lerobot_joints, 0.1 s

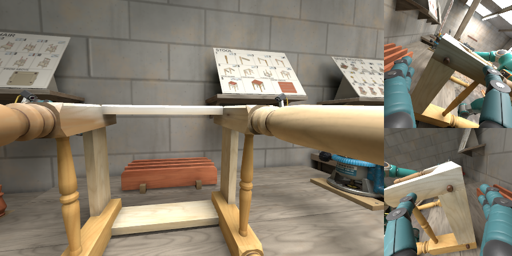R joints 61 44 9 61 123 -98 27, 581 -247 992, 3 100 -1, 98 -3 -17, 120, tips 0 -70 147, 12 67 148, -12 68 148. L joints 67 43 7 52 121 -102 39, 594 236 994, -2 -100 0, -91 2 42, 126, tips 0 76 145, 12 -74 147, -12 -74 147. Torso joints 406. Base. Head -9 4. Camera 189 -14 1000, 98 -16 -8, -16 -99 0
{"right_j1.pos": 61.1, "right_j2.pos": 44.0, "right_j3.pos": 9.4, "right_j4.pos": 60.6, "right_j5.pos": 122.6, "right_j6.pos": -97.9, "right_j7.pos": 27.2, "right_grip.pos": 95, "right_thumb_x.pos": 0.0, "right_thumb_y.pos": -69.6, "right_thumb_z.pos": 147.2, "right_index_x.pos": 11.5, "right_index_y.pos": 67.2, "right_index_z.pos": 148.2, "right_middle_x.pos": -11.5, "right_middle_y.pos": 67.6, "right_middle_z.pos": 148.4, "left_j1.pos": 67.2, "left_j2.pos": 42.5, "left_j3.pos": 7.4, "left_j4.pos": 52.1, "left_j5.pos": 121.2, "left_j6.pos": -102.1, "left_j7.pos": 39.2, "left_grip.pos": 100, "left_thumb_x.pos": 0.0, "left_thumb_y.pos": 75.7, "left_thumb_z.pos": 145.1, "left_index_x.pos": 11.5, "left_index_y.pos": -74.2, "left_index_z.pos": 146.7, "left_middle_x.pos": -11.5, "left_middle_y.pos": -73.6, "left_middle_z.pos": 147.0, "t1.pos": 405.5, "forward.pos": 0.0, "left.pos": 0.0, "turn_left.pos": 0.0, "pan.pos": -9.1, "tilt.pos": 4.3}

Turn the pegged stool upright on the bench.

{"right_j1.pos": 61.1, "right_j2.pos": 44.0, "right_j3.pos": 9.4, "right_j4.pos": 60.6, "right_j5.pos": 122.6, "right_j6.pos": -97.9, "right_j7.pos": 27.2, "right_grip.pos": 100, "right_thumb_x.pos": 0.0, "right_thumb_y.pos": -74.9, "right_thumb_z.pos": 145.8, "right_index_x.pos": 11.5, "right_index_y.pos": 74.0, "right_index_z.pos": 146.7, "right_middle_x.pos": -11.5, "right_middle_y.pos": 74.1, "right_middle_z.pos": 147.0, "left_j1.pos": 67.2, "left_j2.pos": 42.5, "left_j3.pos": 7.4, "left_j4.pos": 52.1, "left_j5.pos": 121.2, "left_j6.pos": -102.1, "left_j7.pos": 39.2, "left_grip.pos": 100, "left_thumb_x.pos": 0.0, "left_thumb_y.pos": 75.6, "left_thumb_z.pos": 145.1, "left_index_x.pos": 11.5, "left_index_y.pos": -74.2, "left_index_z.pos": 146.8, "left_middle_x.pos": -11.5, "left_middle_y.pos": -73.9, "left_middle_z.pos": 146.9, "t1.pos": 405.5, "forward.pos": 0.0, "left.pos": 0.0, "turn_left.pos": 0.0, "pan.pos": -9.1, "tilt.pos": 4.3}
